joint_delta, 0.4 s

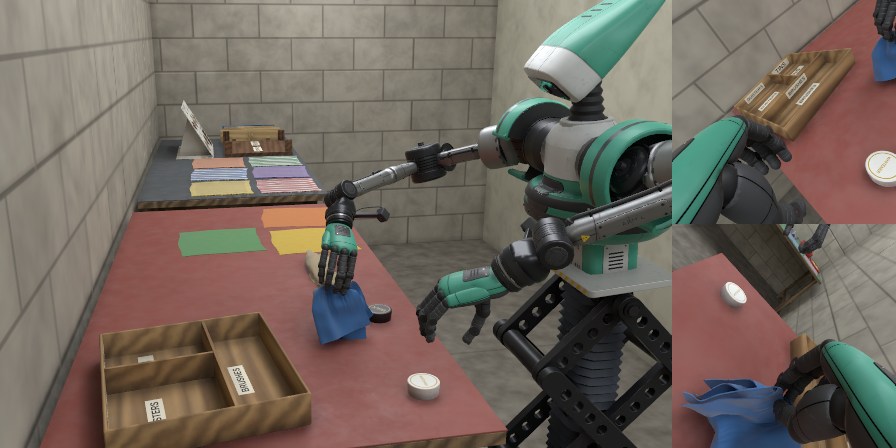R joints 69 48 -75 92 110 -47 -67, 519 -73 115, 21 22 -95, -1 97 23, 0, tips 14 44 121, 22 60 126, 5 59 125, -13 54 121, -28 55 110. L joints 30 114 -44 129 112 -16 -7, 408 314 185, 11 -21 -97, -93 34 -17, 42, tips 15 -19 124, 21 -75 125, 4 -75 125, -12 -76 122, -28 -78 109. Torso joints 278. Base. Camera 741 1238 641, -15 -95 -28, -99 16 0

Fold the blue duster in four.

R445512545447581474394499t504516493i499486495m500493497r500500500l500500500 L500500500500500500500501t500500500i500500500m500500500l500500500 B500500500
